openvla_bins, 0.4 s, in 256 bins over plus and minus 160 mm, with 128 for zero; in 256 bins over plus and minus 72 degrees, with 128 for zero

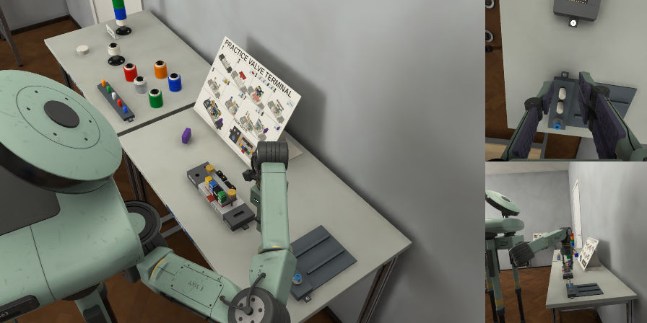R 64 159 1224, -1 70 71, 72 -49 49, 34. Base. Camera 1115, 1 -70 -71

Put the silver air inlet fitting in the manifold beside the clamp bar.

173 182 91 129 99 98 72 128 128 128
